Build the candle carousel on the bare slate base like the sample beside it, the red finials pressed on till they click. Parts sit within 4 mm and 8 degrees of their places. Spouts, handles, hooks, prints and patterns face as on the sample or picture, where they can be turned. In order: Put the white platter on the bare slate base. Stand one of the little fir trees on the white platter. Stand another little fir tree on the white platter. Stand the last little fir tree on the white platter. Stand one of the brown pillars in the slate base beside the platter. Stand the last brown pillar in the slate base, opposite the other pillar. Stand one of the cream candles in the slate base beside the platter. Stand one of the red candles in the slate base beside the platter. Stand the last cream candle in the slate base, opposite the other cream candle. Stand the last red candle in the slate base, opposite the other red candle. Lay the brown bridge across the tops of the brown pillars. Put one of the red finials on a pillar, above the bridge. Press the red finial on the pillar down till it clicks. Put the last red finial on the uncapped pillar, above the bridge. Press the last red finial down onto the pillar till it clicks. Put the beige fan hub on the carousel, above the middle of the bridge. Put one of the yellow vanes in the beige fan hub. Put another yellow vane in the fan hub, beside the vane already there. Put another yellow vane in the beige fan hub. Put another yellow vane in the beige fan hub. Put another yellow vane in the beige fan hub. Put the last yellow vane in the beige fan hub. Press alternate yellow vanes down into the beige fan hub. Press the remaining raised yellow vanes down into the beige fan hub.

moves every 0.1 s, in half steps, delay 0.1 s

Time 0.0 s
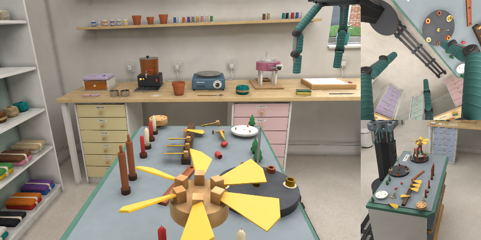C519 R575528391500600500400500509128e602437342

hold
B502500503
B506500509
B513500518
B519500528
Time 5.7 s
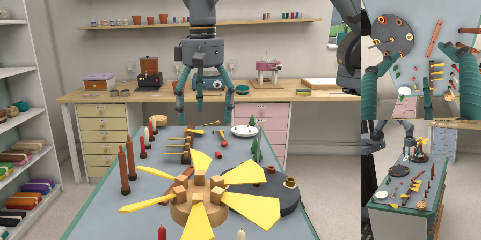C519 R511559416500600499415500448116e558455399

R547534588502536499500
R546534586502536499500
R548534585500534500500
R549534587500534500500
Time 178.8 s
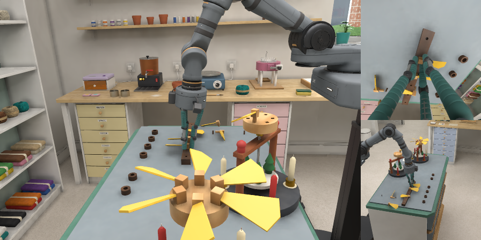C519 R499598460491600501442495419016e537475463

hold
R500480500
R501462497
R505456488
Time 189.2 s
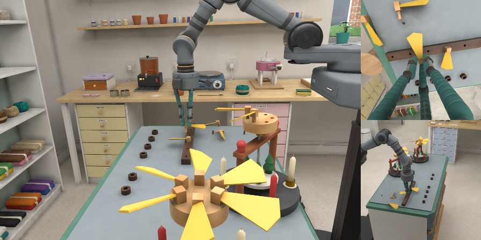C519 R500591496500600495548496412018e539473494

R539448417511506491500
R541446416512506493500
R541446413512506493500
R541446413511506491500
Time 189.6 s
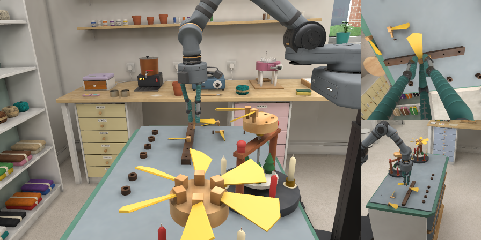C519 R508580479504600503544501410018e546463478

R540446414511504491500
R540446414511504491500
R540446414511506491500
R541446413511506491500
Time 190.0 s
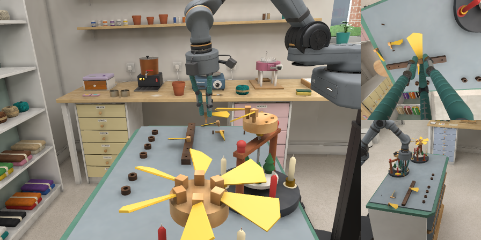C519 R517568460510599512541507409018e554457462

R541446413512506493500
R541446413510506494500
R540446411511506491500
R540448414511506491500
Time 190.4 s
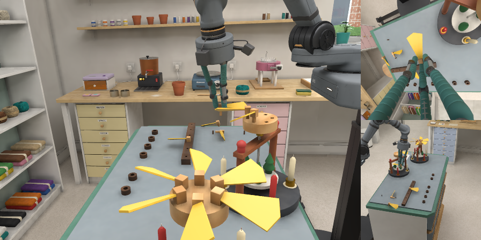C519 R528554439515597520537514408018e563455446

R540450411512506493500
R542452410512506493500
R544456409511506491500
R543462407511504491500
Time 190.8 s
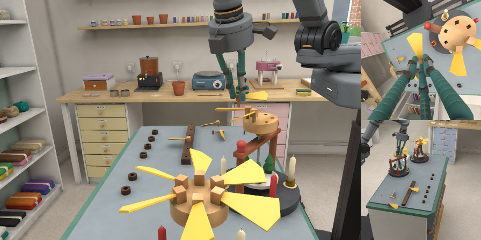C519 R537543420522593528533520408018e566457432

R541480408509504492500
R540494414510506494500
R530504433509504495500
R521512453504502495500
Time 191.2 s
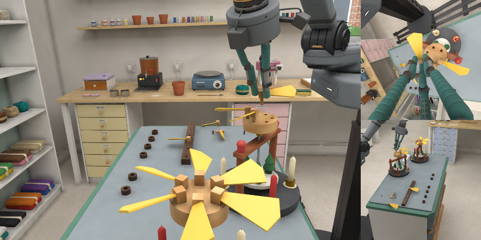C519 R546539401527590535531526409018e566465416

R510520478501502497500
R502524492
R501516497
hold
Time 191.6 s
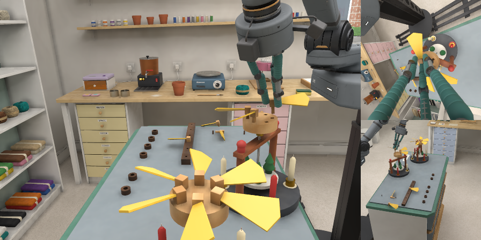C519 R548542397529589536531527409018e566468413

R500500500
hold
hold
hold
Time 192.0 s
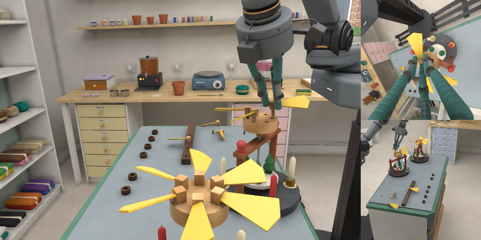C519 R548543397529589536531527409018e566468413

R500502500501500502500
R501504502503502505500
R501506502501504506500
R500508500
R501510502
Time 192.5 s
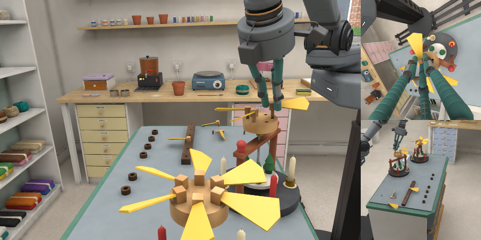C519 R548544397526589536528529408018e567467413

R500512500
R502510499
R500506500
R498504501
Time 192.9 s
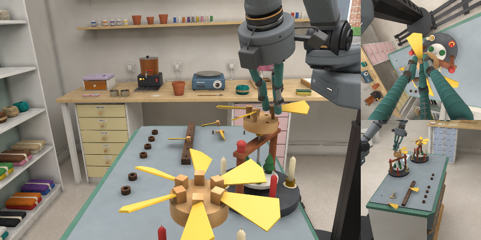C519 R549546397527589536528529408018e567467413

hold
hold
R498504501502500503500
R500504500502500508500
R503504498504498511500
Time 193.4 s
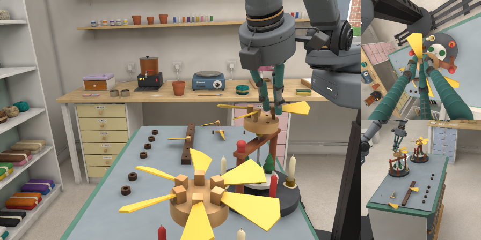C519 R549546397526589537527530409018e568467413

R503504498505498513500
R502504496504500511500
hold
hold
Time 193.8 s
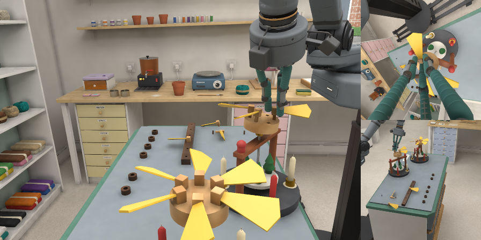C519 R550547396518590539526534410018e571465412

R498502501
hold
R498500501500500500513
R500500500
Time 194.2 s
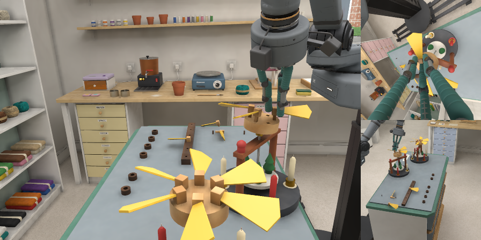C519 R550547396518590539525534410018e571465412

R500494496
R499480491
R496470489
R492466491
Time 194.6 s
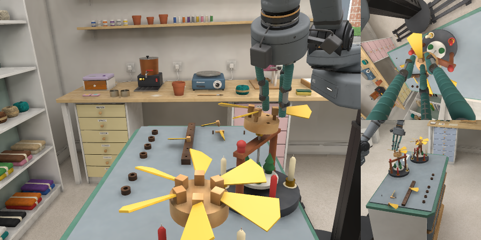C519 R550544395518590539525534410031e571465411

R488468500498504501500
R483468519498508504500
R478470538497510506500
R475476547495512508500
